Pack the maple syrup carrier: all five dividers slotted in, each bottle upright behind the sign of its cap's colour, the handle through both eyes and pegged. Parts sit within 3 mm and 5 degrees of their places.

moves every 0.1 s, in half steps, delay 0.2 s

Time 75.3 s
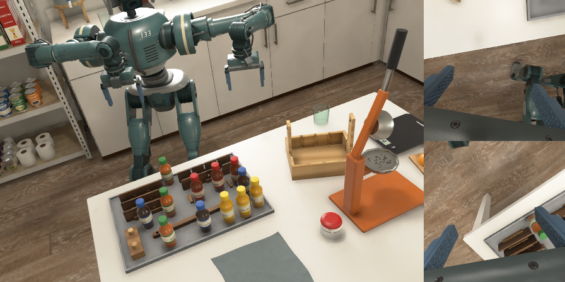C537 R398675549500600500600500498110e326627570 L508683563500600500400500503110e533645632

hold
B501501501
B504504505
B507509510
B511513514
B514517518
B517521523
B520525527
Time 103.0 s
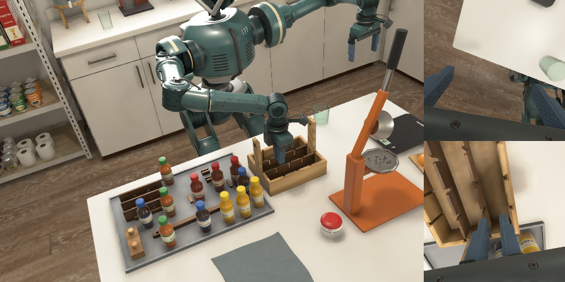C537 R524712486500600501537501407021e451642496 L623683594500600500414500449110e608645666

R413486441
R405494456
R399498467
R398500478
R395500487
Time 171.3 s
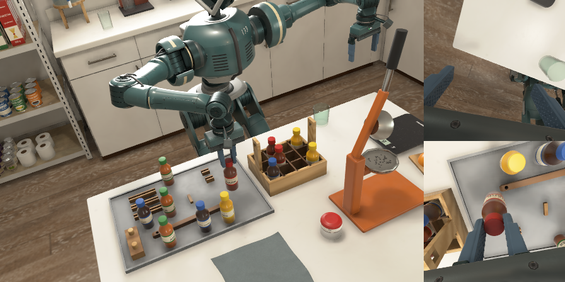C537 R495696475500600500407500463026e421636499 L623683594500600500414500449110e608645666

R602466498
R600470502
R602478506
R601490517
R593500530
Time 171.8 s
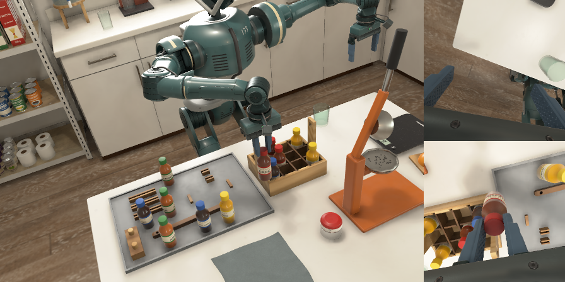C537 R523689476500600500407500463026e448633497 L623683594500600500414500449110e608645666

R568508541
R542514553
R513526560e504498502
R494536559e486500496
R483536542e483504493
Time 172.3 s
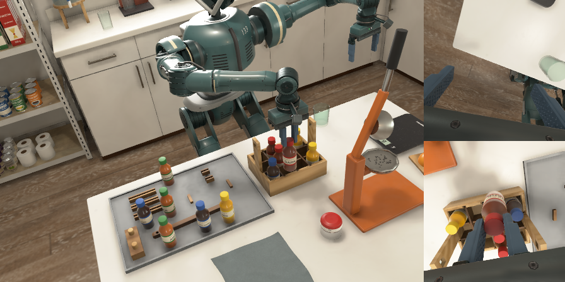C537 R536692487500600500407500463026e461634500 L623683594500600500414500449110e608645666

R487528525
R492516512
hold
hold
hold
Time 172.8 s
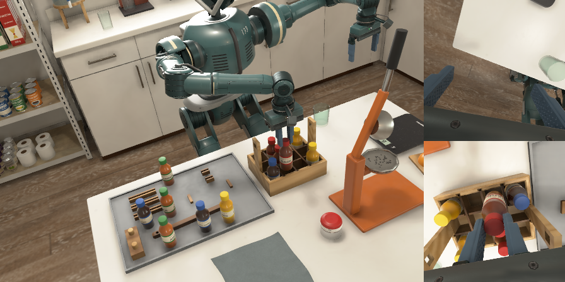C537 R533699494500600500407500463026e459635499 L623683594500600500414500449110e608645666

R501516499
R503536500
R501554501
R501562501
R500556503
R500540500
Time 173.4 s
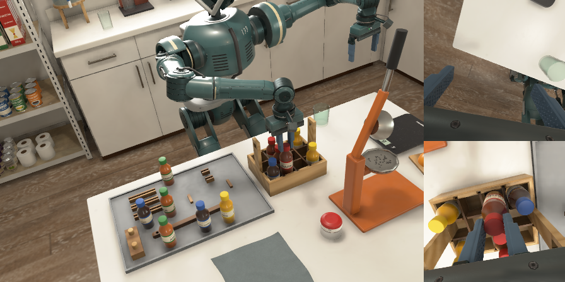C537 R534707494500600500407500463026e460640498 L623683594500600500414500449110e608645666

R500520500
R500504500500500500510
R500504500500500500508
R500502500
hold
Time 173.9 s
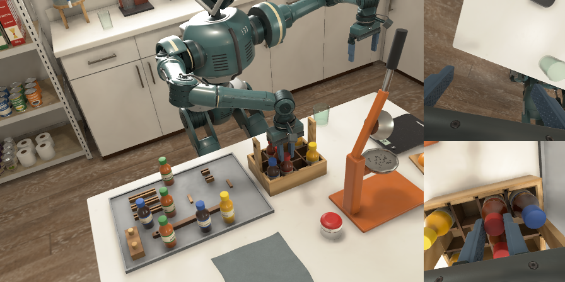C537 R534715494500600500407500463035e460643498 L623683594500600500414500449110e608645666

R500496500
R499482499
R497466497
R488442492
R474428483
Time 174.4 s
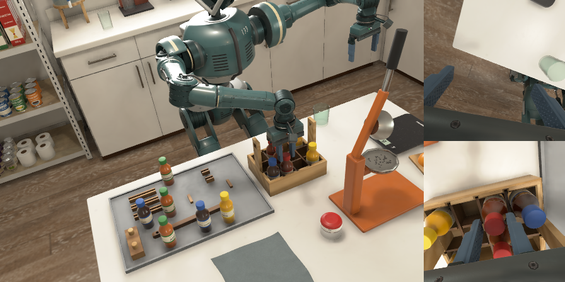C537 R534712494500600500407500463034e460641498 L623683594500600500414500449110e608645666

R452438470
R436458458500500500505
R421480447
R411492442e421496495
R406500439e419500499
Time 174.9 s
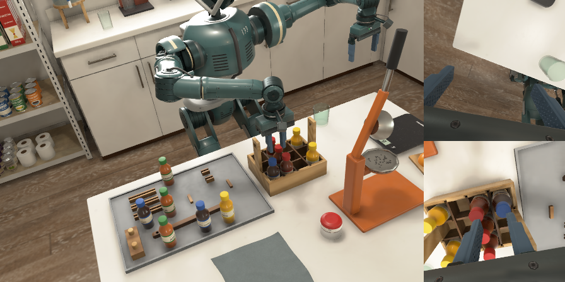C537 R522698486501600500407501463039e445635497 L623683594500600500414500449110e608645666

R407502441e425506503
R406502439e427508506
R406500439
R406500439
R407502441
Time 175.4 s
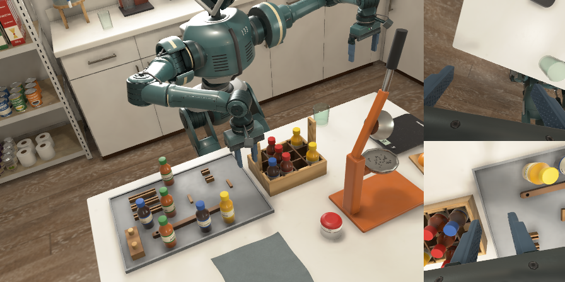C537 R497698470501600500407501463039e424637498 L623683594500600500414500449110e608645666

R406504439
R410508441
R421522447
R432536456500502503500
R452540470
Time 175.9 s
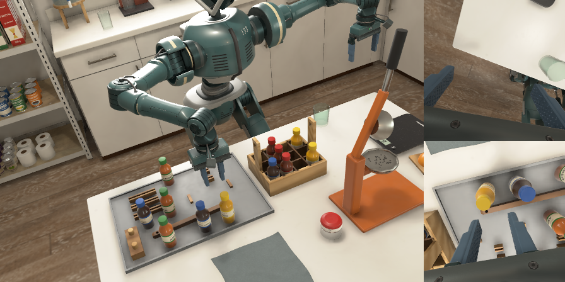C537 R472699454501600500407501463039e411641501 L623683594500600500414500449110e608645666

R473534481
R491516492
hold
hold
R500500500
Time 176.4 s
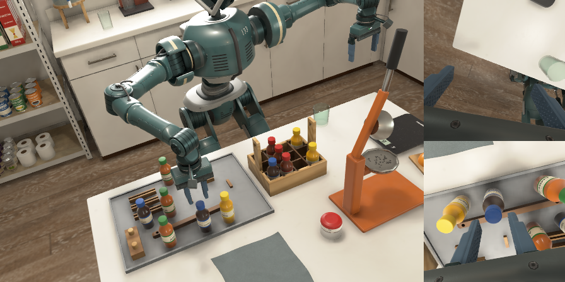C537 R463707449500600500407500464039e409644502 L623683594500600500414500449110e608645666

hold
R500508500
R503522500501498499500
R503534500e506504498
R503538500
R500528500
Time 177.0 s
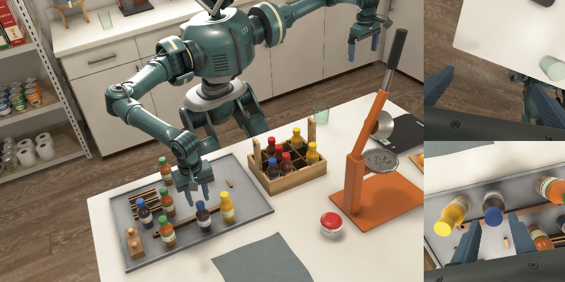C537 R463711449501600500407501463039e410645501 L623683594500600500414500449110e608645666

R499514501
hold
hold
R500500500500500500461
hold
hold
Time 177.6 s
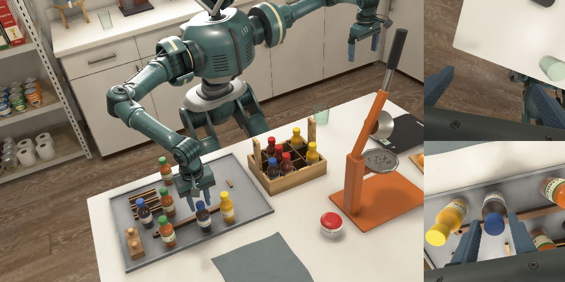C537 R463715449501600500407501463039e410646501 L623683594500600500414500449110e608645666

hold
hold
hold
R501492501
R504480507
R510464523
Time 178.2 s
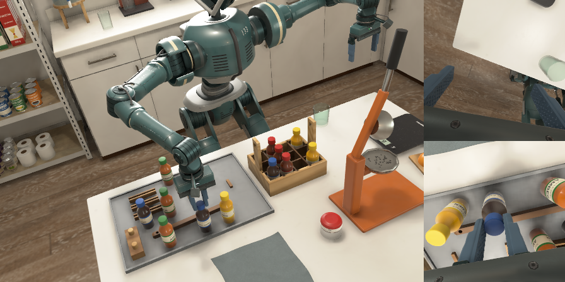C537 R463714449501600500407501463026e410646501 L623683594500600500414500449110e608645666

R517452544
R526450562
R532460581
R539470592
R541476592
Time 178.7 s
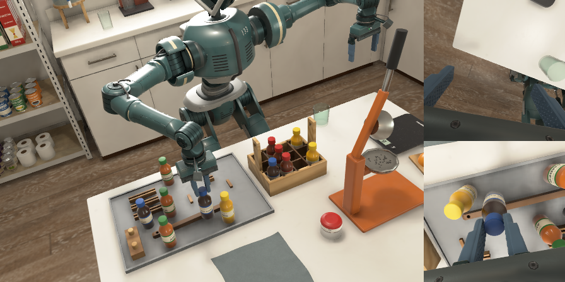C537 R468704460500600500407500463026e405642504 L623683594500600500414500449110e608645666

R544476592e506482500
R548476591501500499500e511478498
R551476588e522478494
R553476587
R559474584
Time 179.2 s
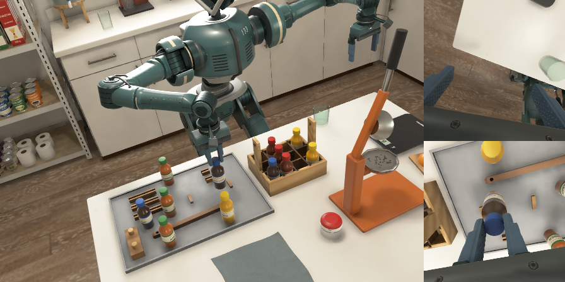C537 R479698484500600500407501463026e407637504 L623683594500600500414500449110e608645666

R563476580
R569480572
R574484565e577470488
R574500550e580476491
R572520535
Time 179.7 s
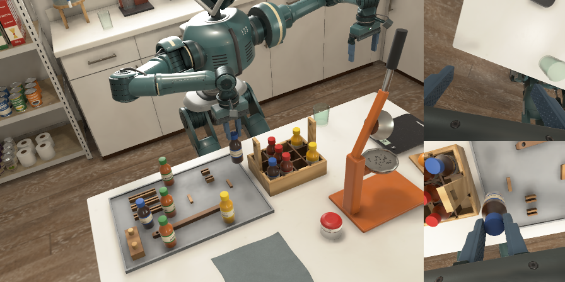C537 R497692506500600500407500463026e424631500 L623683594500600500414500449110e608645666

R560534522
R541532509
R521520503
hold
hold
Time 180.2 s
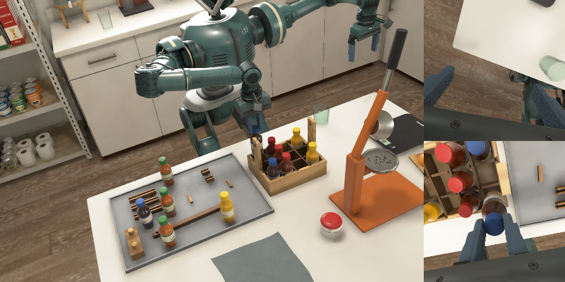C537 R512698513500600501407500463026e439631498 L623683594500600500414500449110e608645666

hold
hold
R500510500
R499524499
R499538499
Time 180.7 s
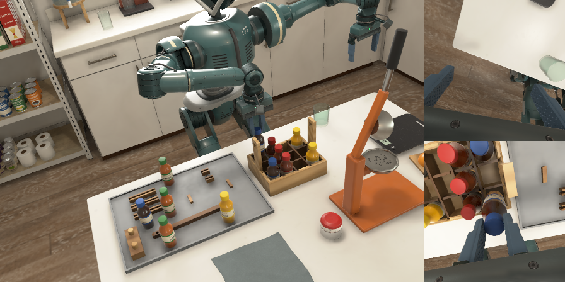C537 R513699513500600501407501463026e439631498 L623683594500600500414500449110e608645666

R500546500
R499550501
R499548501
R500538500
R500526500
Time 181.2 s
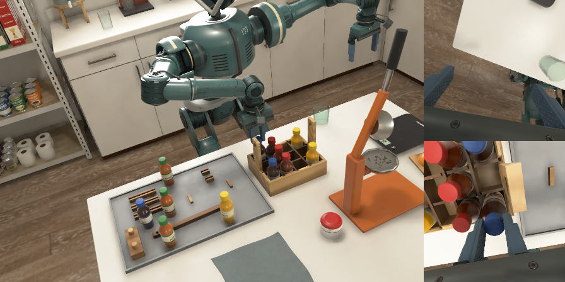C537 R512711513500600501407500463026e441637496 L623683594500600500414500449110e608645666

R500514500
R500504500499500499510
R500504500499500499508
hold
hold
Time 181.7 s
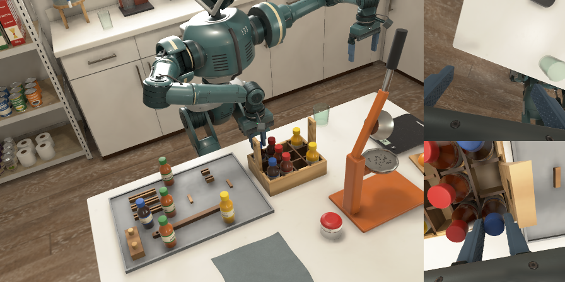C537 R512715512501600500407501463034e441639496 L623683594500600500414500449110e608645666

R500496500
R500482500
R497464500
R485442498e477466507
R466428495501500501505
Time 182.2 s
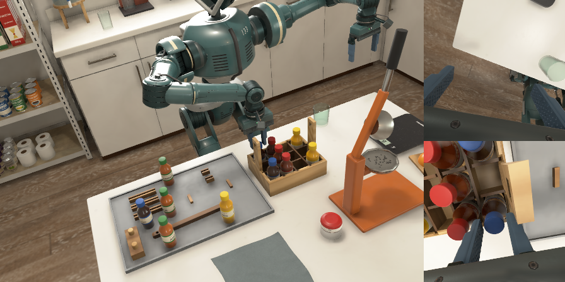C537 R512711513501600500407501463034e440638496 L623683594500600500414500449110e608645666

R442440495
R420460494
R404480491
R393494491
R389500492
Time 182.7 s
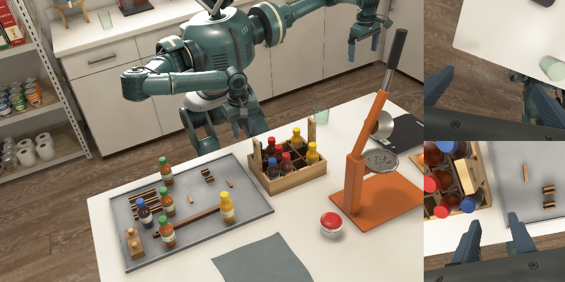C537 R495698511501600500407501463039e420633500 L623683594500600500414499449110e608645666

R389502492
R390500491
R390500491
R389502489
R387502490
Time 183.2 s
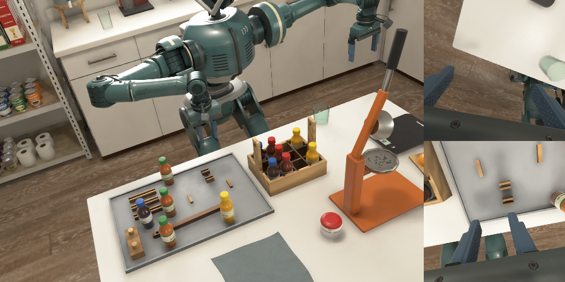C537 R465698509501600500407501463039e389644515 L623683594500600499414499449110e608645666

R389502489
R390506491e439574600
R401522491e450568595
R418538492e468550582
R441540494500502503500e481530560
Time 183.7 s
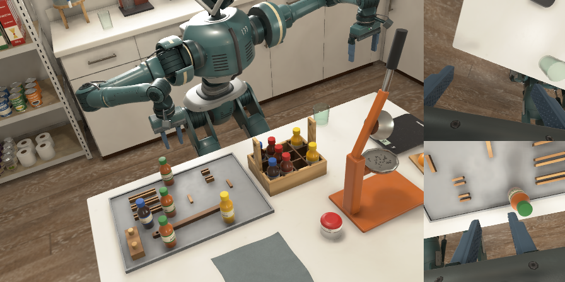C537 R436700507502600500407502463039e370662541 L623683594500600500414500449110e608645666

R468532497
R485518498
R496506498
hold
hold
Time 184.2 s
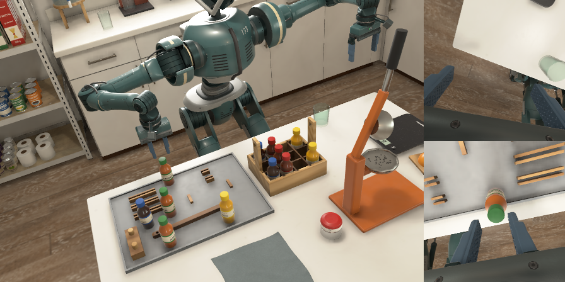C537 R427707507501600500407501463039e367666551 L623683594500600500414500449110e608645666

R500516500
R497532500
R497538500
R497534500
R497522500499498501500
hold
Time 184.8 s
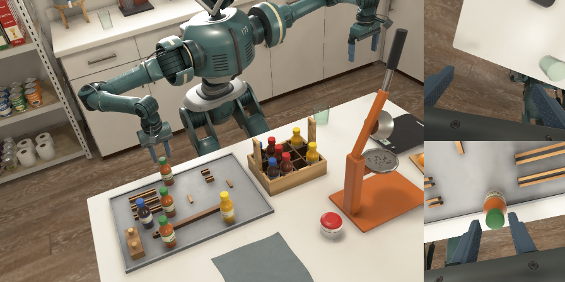C537 R427713507501600500407501463039e367666552 L623683594500600500414500449110e608645666

R500500500500500500500
R500500500500500500461
R500500500500500500500
hold
hold
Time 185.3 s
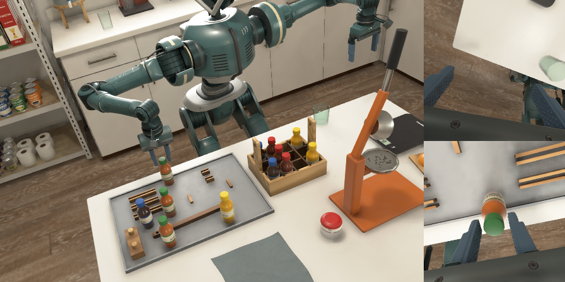C537 R427715506500600500407500463031e367666552 L623683594500600500414500449110e608645666

R501498499
R503484500
R505466503e502504493
R519446510e507504481
R539432516
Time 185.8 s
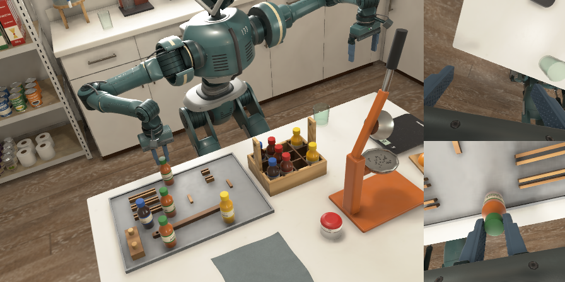C537 R427712507500600500407500463025e367666552 L623683594500600500414500449110e608645666

R562440525
R580454530
R592460528
R599462524
R601464520500500497500
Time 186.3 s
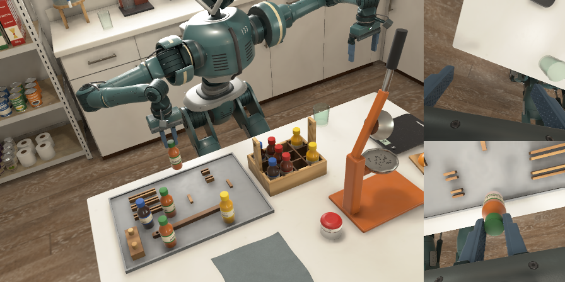C537 R442698512500600500407499463025e373655533 L623683594500600500414500449110e608645666

R599464519
R602462516
R601464514e600426438
R603462513e606428451
R601462509e606438462
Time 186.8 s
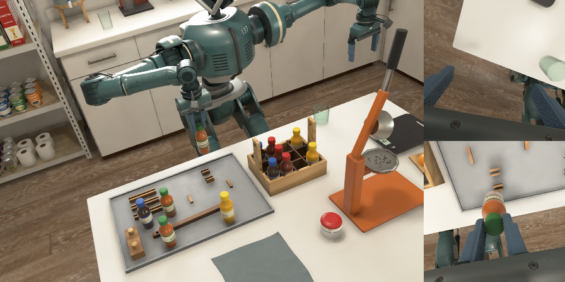C537 R469688518500600500407500463025e397635511 L623683594500600500414500449110e608645666

R603462508e606446472
R603464508e603454481
R604468509e607460488
R606476508e605468495
R606484508
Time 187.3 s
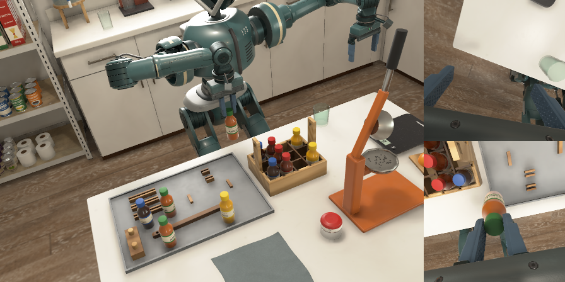C537 R496679520500600500407500463025e426621503 L623683594500600500414500449110e608644666

R604488506
R603498505
R596512503
R579536502
R559560501
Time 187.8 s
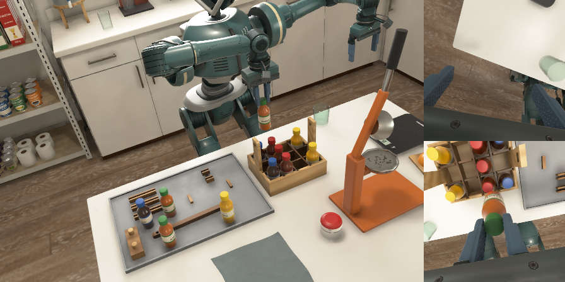C537 R527677522500600500407500463025e454618504 L623683594500600500414500449110e608645666

R534580499
R513588499
R501570499
R499544499e504514496
R500522500
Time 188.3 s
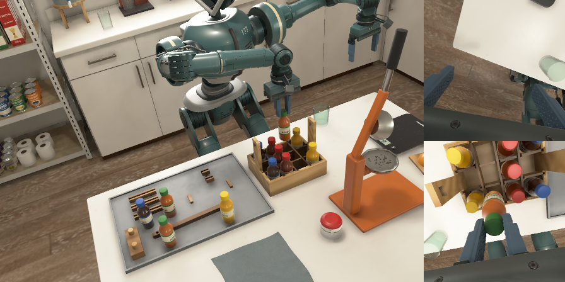C537 R536694522500600500407500463025e464627503 L623683594500600500414500449110e608645666

R499506499500500500500
hold
hold
hold
hold
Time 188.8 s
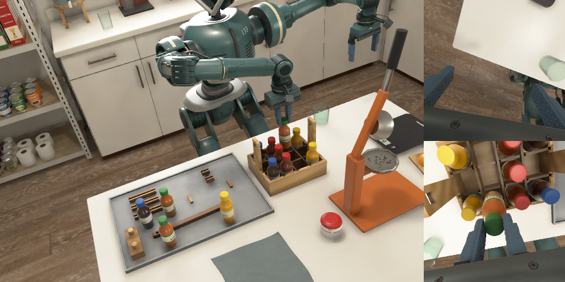C537 R536699522500600500407500463025e464628503 L623683594500600500414500449110e608645666

R499518501
R500538503501500501500
R500554503
R500560500
R500556500
R500542500
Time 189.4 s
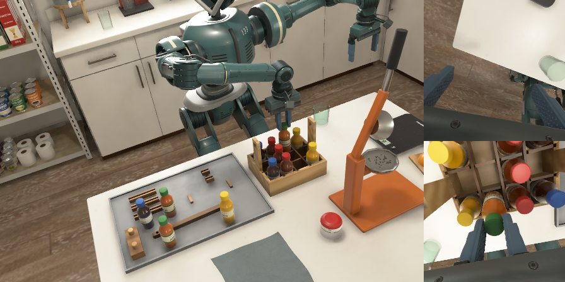C537 R536707522500600501407500463025e466633502 L623683594500600500414500449110e608645666

R500520500
R500506500500500500510
R500502500500500500509
hold
hold
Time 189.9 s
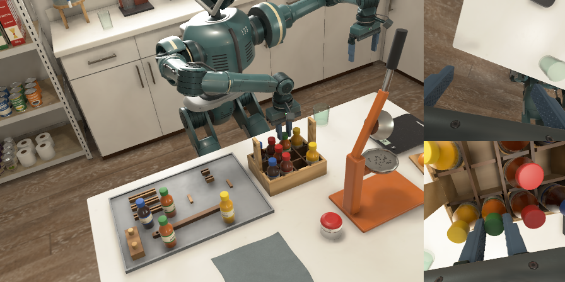C537 R536715522500600501407500463034e468636501 L623683594500600500414500449110e608645666

R499496501
R499484501
R496466498
R486444494
R474430489
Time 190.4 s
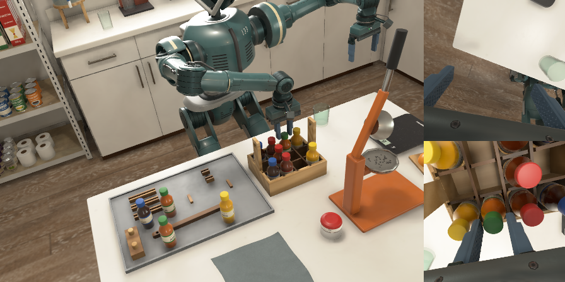C537 R536711522500600501407500463034e467634501 L623683594500600500414500449110e608645666

R450438483
R429456475500500500505
R411478466e407482489
R405494462
R400500460
